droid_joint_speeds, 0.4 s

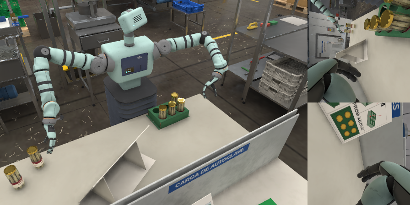R joints 21 122 -65 112 5 -21 89, 343 -633 183, 8 -54 -84, 99 10 3, 77, tips 13 -6 105, 18 84 106, 4 84 105. L joints 49 97 -58 103 164 -51 -108, 461 341 232, 55 -17 -82, 16 98 -9, 65, tips 13 -1 105, 18 -78 105, 3 -78 105. Torso joints 290. Base. Camera 1311 -553 1088, -69 39 -61, 49 87 0

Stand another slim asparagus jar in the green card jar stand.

[0.00, 0.07, -0.26, -0.06, 0.07, -0.15, 0.32, 0.05, 0.000, 0.000, 0.000, 0.000, 0.000, 0.000, 0.000, 0.000, 0.000, 0.00, 0.00, 0.00, 0.00, 0.00, 0.00, 0.00, 0.20, 0.000, 0.000, 0.000, 0.000, 0.000, 0.000, 0.000, 0.000, 0.000, 0.000, 0.000, 0.000, 0.000]
